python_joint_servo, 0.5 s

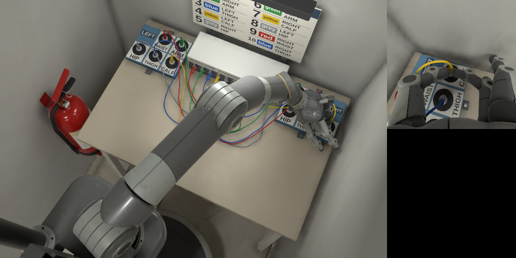R joints 14 73 -1 68 112 -42 44, 771 -349 74, 26 -68 -69, -94 -34 -2, 3, tips 0 -15 159, 30 94 177, 0 11 161, -30 94 177. Torso joints 946. Base. Camera 61 -271 1470, 29 21 -93, 52 -85 -3
arm.servo_j([0.237, 1.276, -0.019, 1.188, 1.958, -0.739, 0.766])
arm.gripper.move(0.003)
arm.move_thumb(0.000, -0.015, 0.159)
arm.move_index(0.030, 0.094, 0.177)
arm.move_middle(0.000, 0.011, 0.161)
arm.move_ring(-0.030, 0.094, 0.177)
torso.move(0.946)
base.move(0.000, 0.000, 0.000)

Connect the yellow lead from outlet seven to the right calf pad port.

arm.servo_j([0.212, 1.304, -0.053, 1.184, 1.916, -0.725, 0.839])
arm.gripper.move(0.000)
arm.move_thumb(0.000, -0.005, 0.153)
arm.move_index(0.030, 0.093, 0.177)
arm.move_middle(0.000, -0.002, 0.153)
